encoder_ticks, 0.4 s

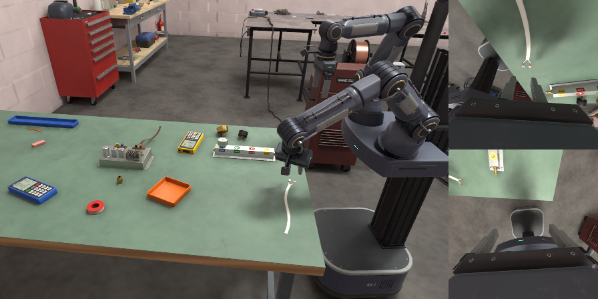R joints 92 -51 102 87 30 86 10, 376 30 260, 0 0 -100, 0 -100 0, 110. L joints 15 48 -7 62 5 87 39, 519 316 74, -26 -42 -87, 85 -52 0, 32. Torso joints 516. Base. Camera 824 1216 697, -5 -85 -52, -100 5 3
3092,1468,3210,3037,2390,3024,2166,110,2224,2598,1969,2748,2107,3034,2495,32,516,0,0,2048

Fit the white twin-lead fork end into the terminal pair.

3092,1467,3210,3037,2391,3025,2166,110,2226,2609,1970,2745,2108,3027,2494,32,516,0,0,2048
